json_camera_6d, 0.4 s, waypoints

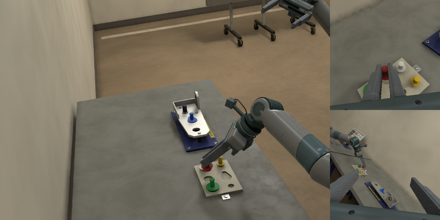R 449 -365 1747, -66 46 -60, -74 -53 41, 128. L 128 154 1362, -59 58 56, 35 -44 83, 15. Base. Camera 817, -12 -89 -43
{"right": {"position": [0.449, -0.365, 1.747], "rotation": [0.128, -0.716, -0.686, -0.741, -0.529, 0.414], "gripper": 0.128}, "left": {"position": [0.128, 0.154, 1.362], "rotation": [-0.725, -0.686, -0.056, 0.352, -0.440, 0.826], "gripper": 0.015}, "base": [0.000, 0.000, 0.000]}

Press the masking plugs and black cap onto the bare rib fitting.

{"right": {"position": [0.448, -0.365, 1.747], "rotation": [0.129, -0.715, -0.687, -0.740, -0.530, 0.413], "gripper": 0.128}, "left": {"position": [0.118, 0.084, 1.424], "rotation": [-0.709, -0.705, -0.015, 0.417, -0.436, 0.797], "gripper": 0.000}, "base": [0.000, 0.000, 0.000]}
